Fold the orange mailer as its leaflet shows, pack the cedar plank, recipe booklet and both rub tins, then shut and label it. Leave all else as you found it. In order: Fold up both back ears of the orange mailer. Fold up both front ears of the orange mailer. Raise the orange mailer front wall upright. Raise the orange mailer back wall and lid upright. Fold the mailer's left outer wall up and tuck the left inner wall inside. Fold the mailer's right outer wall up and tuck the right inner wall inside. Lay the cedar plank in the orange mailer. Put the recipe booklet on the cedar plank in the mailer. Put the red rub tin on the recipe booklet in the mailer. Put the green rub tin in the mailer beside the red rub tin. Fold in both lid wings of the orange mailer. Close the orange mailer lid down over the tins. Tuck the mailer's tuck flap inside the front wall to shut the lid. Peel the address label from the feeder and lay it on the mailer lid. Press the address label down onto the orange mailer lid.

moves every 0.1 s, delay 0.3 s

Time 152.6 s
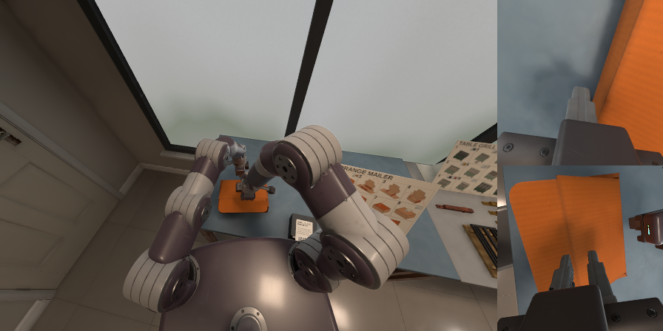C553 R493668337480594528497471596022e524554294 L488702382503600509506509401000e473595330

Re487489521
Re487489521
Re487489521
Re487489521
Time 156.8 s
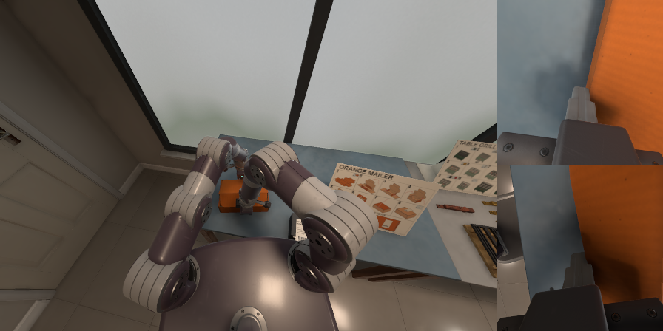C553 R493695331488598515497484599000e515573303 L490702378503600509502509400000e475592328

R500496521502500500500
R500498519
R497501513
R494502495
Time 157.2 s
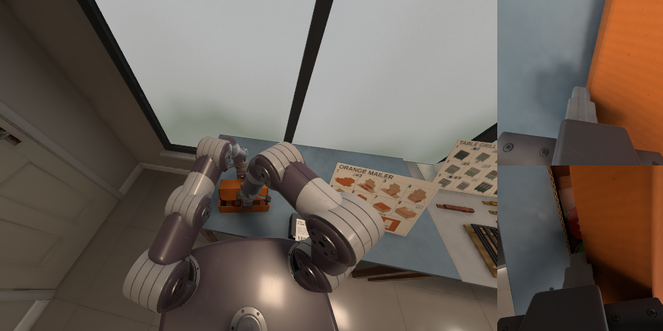C553 R494692339486597520498479598000e517573305 L490702378503599510502510401000e475592329

R493500476498499501500
R493492462497498501500
R493481456
R494470458498500501500
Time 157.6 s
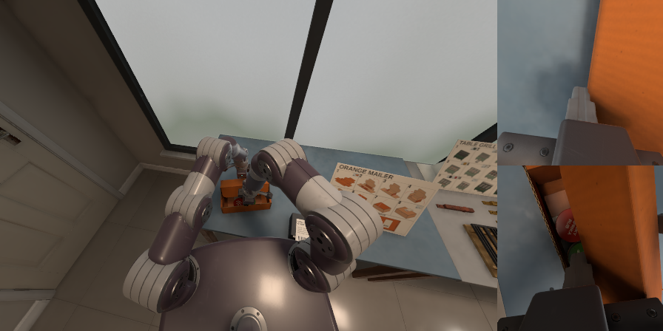C553 R495692339486597521498478598000e518573305 L490702378503599510503510400000e475591328

R496462463498500501500e505463473 Le500501499
R497457475
R498457490500500500522e501458493 Le500501501
R500468513504500502500e510476494 Le500501501
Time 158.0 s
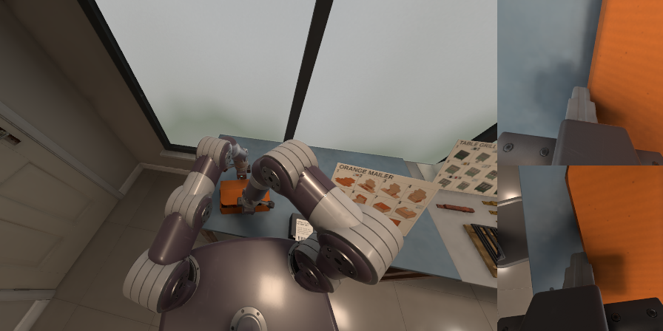C553 R494681324484597519499480598000e520561294 L490702377503600509502509400000e475592329

R502481530508500504500
R502490525507500504500
Re515509486
Re513511485
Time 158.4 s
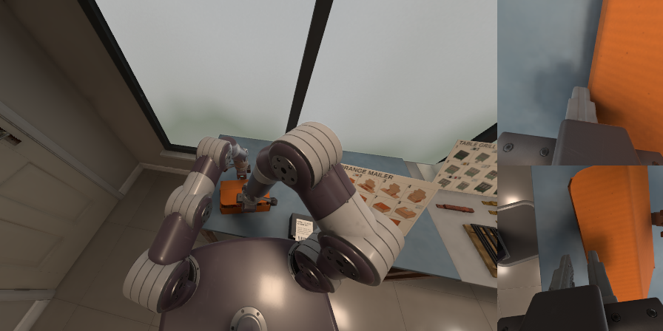C553 R495667328481595525499475597022e524550291 L490701377503600508502508400000e475591328

Re513511484
Re513511484
Re513511484
Re513511484
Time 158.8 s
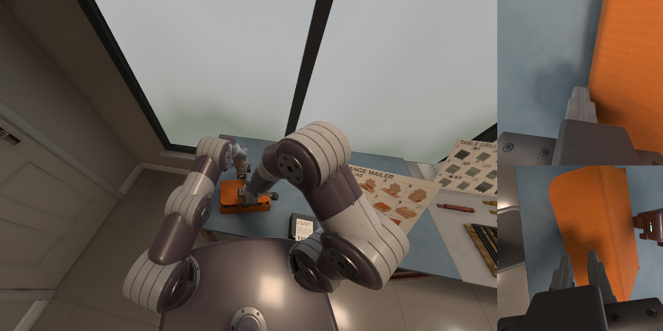C553 R495667330479594527500472596022e524550291 L490701377503600509502509400000e475591328

Re513511484
Re513511484
R499499499500500500500
hold
R500500499501500500506
R502502504505499501500 L501499498500497500500
R504505511510498503518 L502499496500493500500
R506506512511497503500
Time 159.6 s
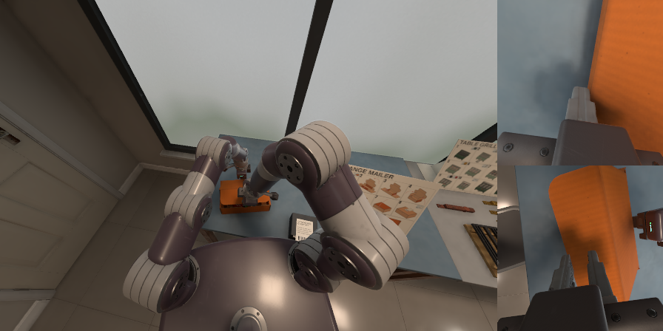C553 R495667331479594527500472596028e524550291 L490701377503600509502509400000e475591328

R505505511510497503513 L500499498500498500500
R503510513510498504500
R501516515510499506508
R500518516509500505500
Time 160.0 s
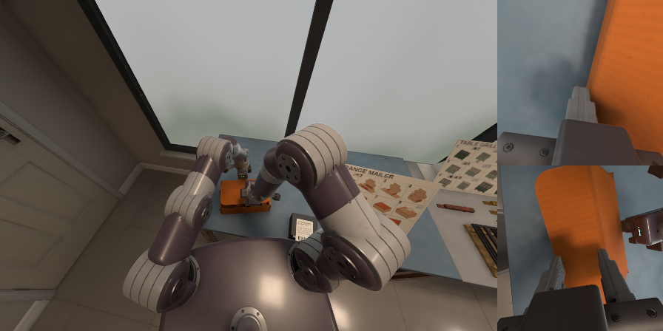C553 R497669335474588539498459591059e525553294 L491701377503600509508509401000e475591328

R499516516508501504500
R499512513
R499510509502500500497
R499512504500500498500
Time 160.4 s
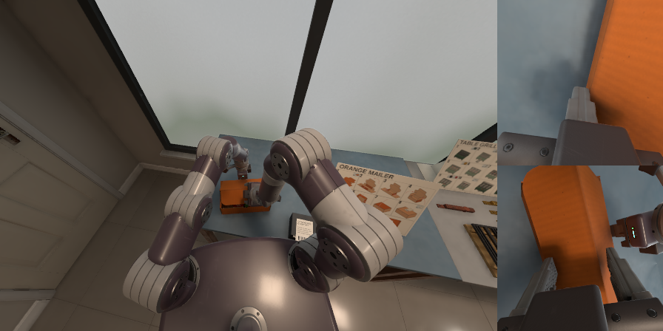C553 R497676342468581549501448586067e523562301 L491701377503600509508509401000e475591328

R499515500498500498500
R500517498496500497500
R500518498495500497500
R500518498494500496500
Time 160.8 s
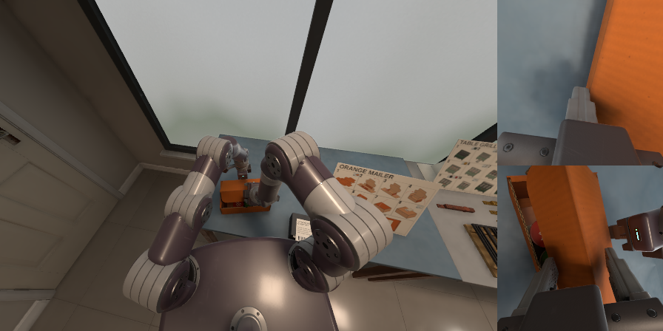C553 R497682345470582549500449586065e521567305 L491701377503600509508509401000e475590328

R500516498494500496503
R500510499
hold
R500500499500500500497
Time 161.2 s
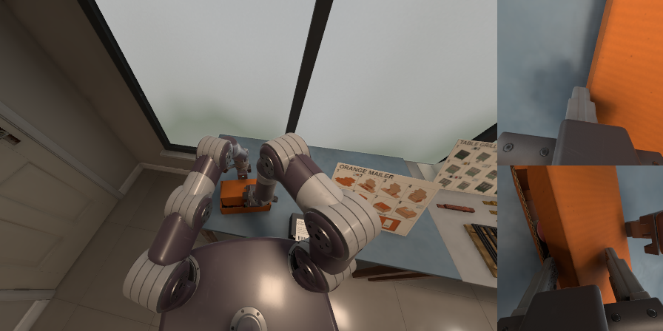C553 R497689344474587542497456590068e519571308 L491701377503600509508509401000e475591328

hold
R500500499
hold
hold
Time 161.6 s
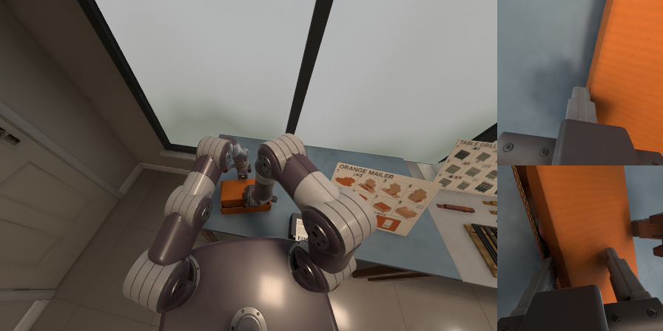C553 R497690344475588541497457590066e518572309 L491701377503600509508509401000e475590328

R500501497495500495505
R500502494490500491519
R499502491488500491500
R500502488489500494509
R501505489493500497500
R501511490
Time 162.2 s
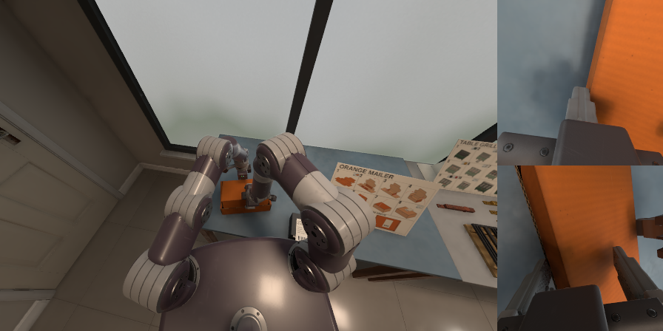C553 R497691342482593533494465594085e516570309 L491701376502600509508508401000e475591328

R501515492
R500515494
R500513496
R500511498500500499500
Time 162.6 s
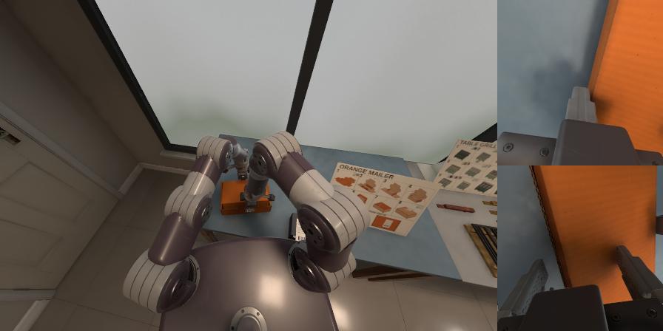C553 R497694339486596525493473596094e515573310 L491701376503600509508508401000e475590328

R500508499
R500504499
R500502499
R500501499500500500500
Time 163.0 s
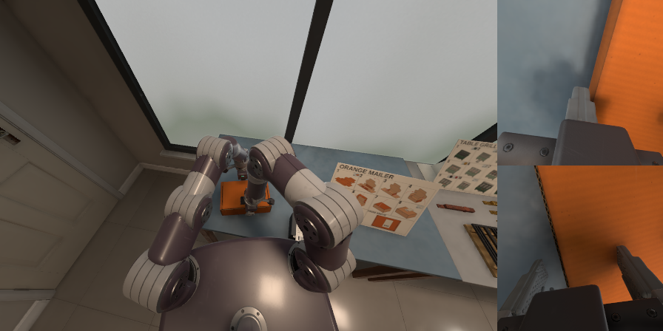C553 R497699338486596526493473596094e513577312 L491701377503600509508508401000e476590328

hold
hold
R500489497 L500488503
R500477497498500501500 L498478506
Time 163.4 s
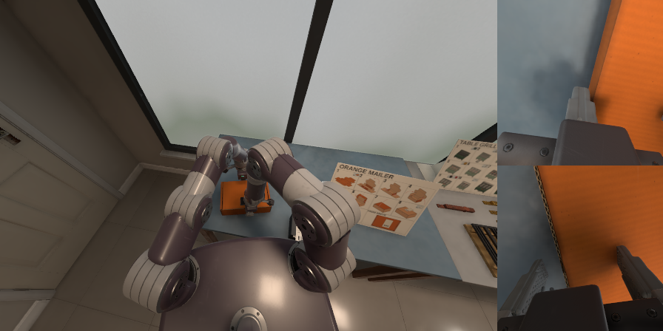C553 R497700338487595527492472596094e513577312 L491701377503600509508508401000e476591328

R498471503496500500500 L486474504
R496474509493499498500 L472478498
R496484510488500494500 L460486496
R498493505486500490500 L456494496
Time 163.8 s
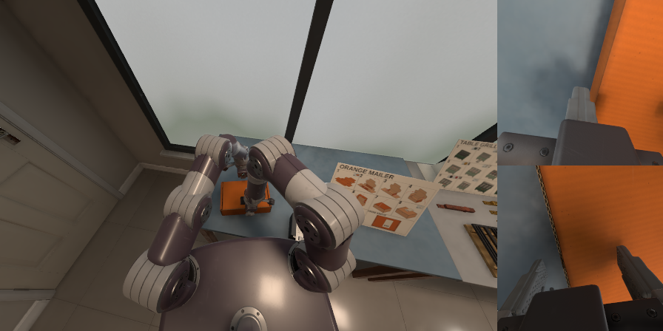C553 R497694337486596525493474596094e515571309 L490696378503600509508509401000e474586327

R502496492489501489500 L461499496
R504494480493501492500 L470500496500500500500
R504494482497500496500 L484499497
R502497490
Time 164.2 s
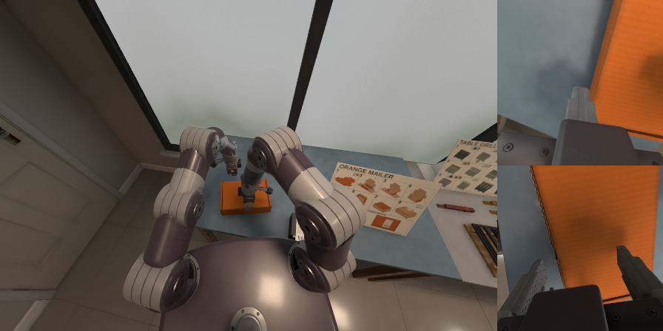C553 R496689340496599509491491599094e514568311 L474691377503600509509509401000e464580327

hold
R500500500
hold
hold
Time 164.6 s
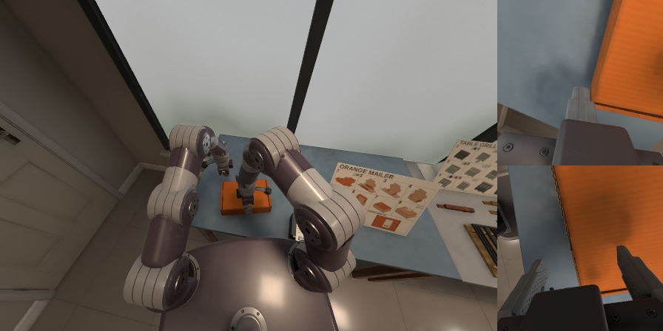C553 R497687335501600505491495599094e513567309 L468691376503600509509509401000e461579328

B499501497
B495504489
B490509478
B485515465
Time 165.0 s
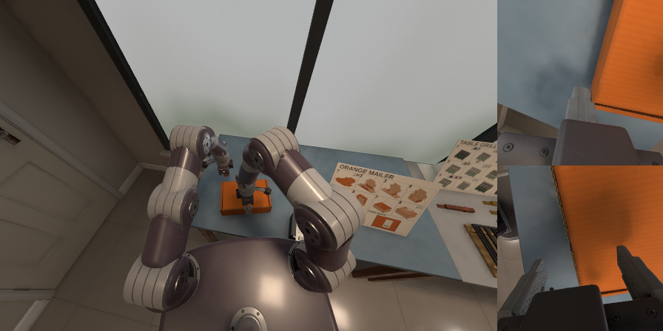C553 R497687334501600505491495599094e513567309 L468691376503600509508509401000e461579327

B480520454
B476524444
B473527436
B470530428
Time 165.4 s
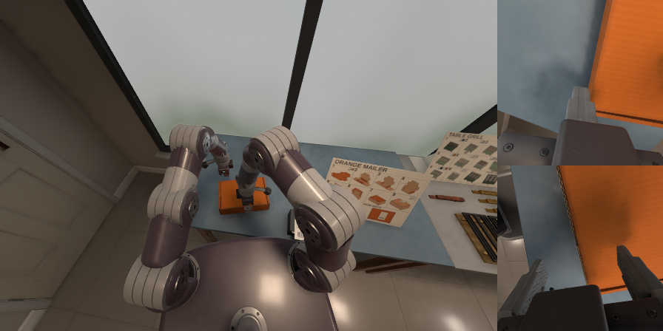C553 R497687334501600505491496599094e513567306 L468691376503600509508509401000e461579326

B468533423
B467534420
B466535418
B467534420
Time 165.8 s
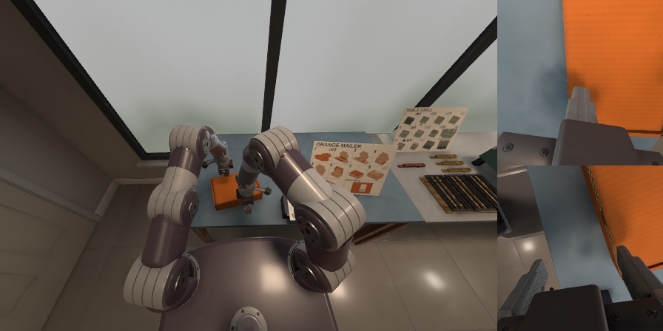C553 R497687334501600505491495599094e513567306 L468691376503600509508509401000e462579326

B468534423
B470532427
B472528433
B475525440
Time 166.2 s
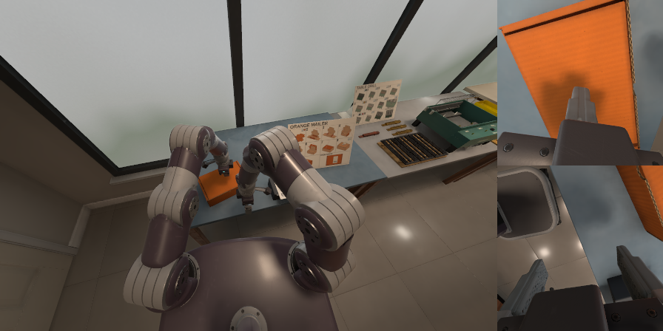C553 R497687335501600505491495599094e513567307 L468691377503600509508509401000e462579327

B479521450
B483516461
B488511473
B493506485
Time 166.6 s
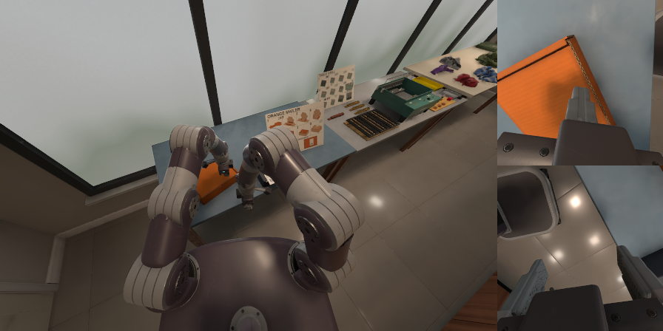C553 R497687335501600505491495599094e514567308 L468691377503600509508509401000e462580327

hold
hold
hold
hold
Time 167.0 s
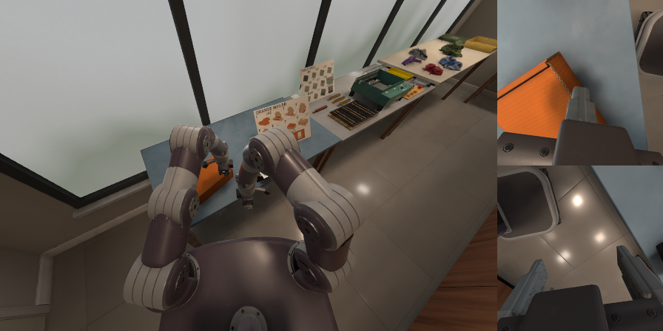C553 R498687335501600505491495599094e514567310 L469691377503600509508509401000e462579328

hold
R508502509507497504493
R517505520514494508484
R521506524518492510500
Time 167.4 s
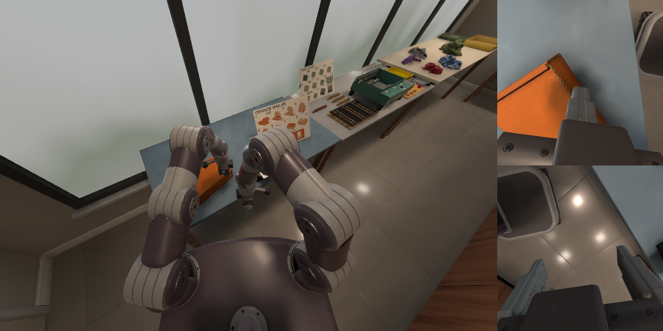C553 R497687334501600505491495599094e513567309 L468691376503600509508509401000e461579327

R521505523519492510500
R520504522519493508491
R518504521519495505500e527525473 Le500500500
R518504521519496502491e515518492
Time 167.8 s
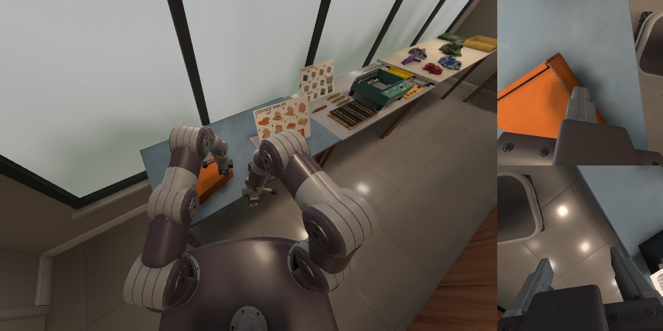C553 R504690342489597523484476596078e525572303 L468691376503600509508509401000e461579327

R522504525521495502500e512515508
R525505528523494505491e517518519
R526505528525492507500e523524527
R526504528525492508491e529532528 Le500501500
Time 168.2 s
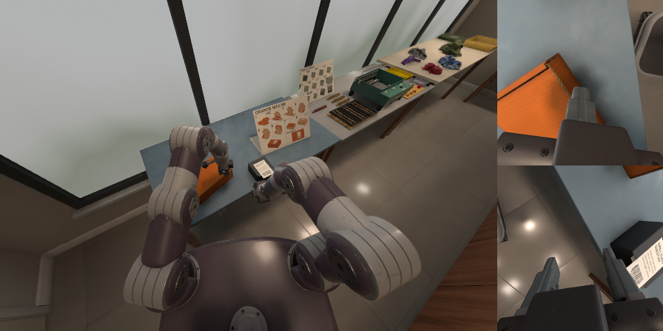C553 R511692352480587546479450584060e533580300 L468691377503600509508509401000e461579328

R525503528525492509500e534538527 Le501500500
R525502527525492509494e538543526 Le499500501
R524503523524492508500e537544520 Le499501501
R521502520521494507500
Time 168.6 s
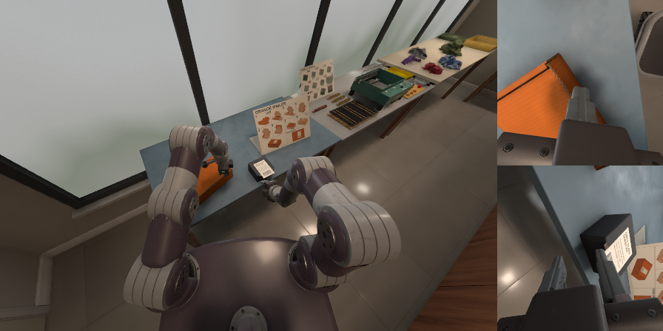C553 R521694365466564568478424561042e544592310 L468691376503600509508509401000e461579327

R514501512514496505500
R507500504507498502500
R502499500
hold
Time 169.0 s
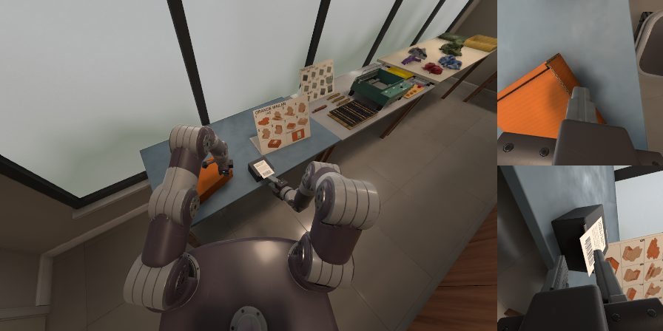C553 R530695374452537580482407532036e557607316 L468691376503600509508509401000e461579327

hold
R497501506
R494505514500500500494
R491506519
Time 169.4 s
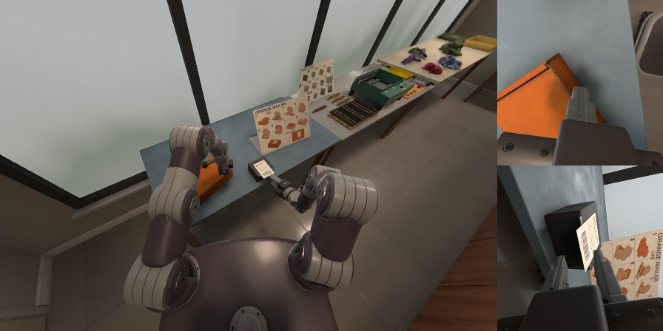C553 R531695375451534580482406529036e558609316 L468691376503600509508509401000e461579327

R490503519
R491500513
hold
hold
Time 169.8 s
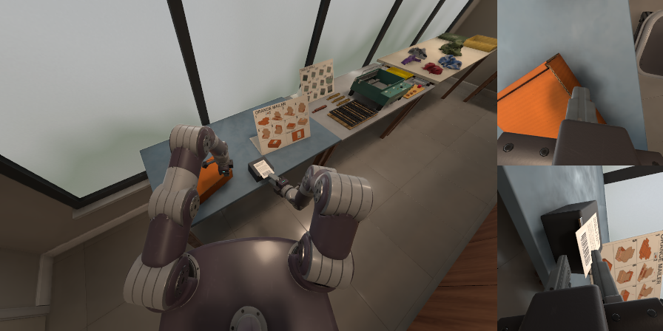C553 R528697381451534580483406529030e554612319 L468691376503600509508509401000e461579327

R501499499500500499470
R500499499
R500499499500500500500
hold
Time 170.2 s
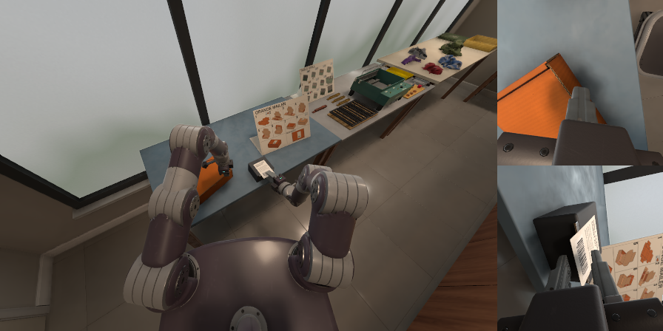C553 R527697384451534580482406529030e554612319 L468691376503600509508509401000e461579327

hold
hold
hold
R500497498
